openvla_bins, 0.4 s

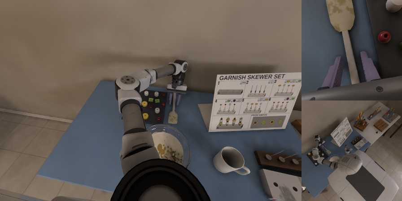R 146 13 774, -8 91 41, -98 -13 11, 36. Base. Head 10 49. Camera 609, 0 -65 -76

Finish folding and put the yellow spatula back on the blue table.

128 128 128 128 128 128 0 128 128 128 128 128
